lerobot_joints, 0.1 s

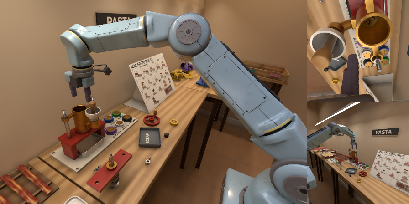R joints 13 50 34 60 -53 92 -99, 701 26 240, 0 0 -100, 100 -3 0, 65. Torso joints 584. Base. Camera 266 385 528, 38 -79 -48, -88 -46 7
{"j1.pos": 12.5, "j2.pos": 49.9, "j3.pos": 33.5, "j4.pos": 60.1, "j5.pos": -53.2, "j6.pos": 91.8, "j7.pos": -98.6, "grip.pos": 90, "t1.pos": 584.3, "forward.pos": 0.0, "left.pos": 0.0, "turn_left.pos": 0.0}

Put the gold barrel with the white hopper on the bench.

{"j1.pos": 11.8, "j2.pos": 51.0, "j3.pos": 33.7, "j4.pos": 62.4, "j5.pos": -52.6, "j6.pos": 87.9, "j7.pos": -95.5, "grip.pos": 90, "t1.pos": 584.2, "forward.pos": 0.0, "left.pos": 0.0, "turn_left.pos": 0.0}
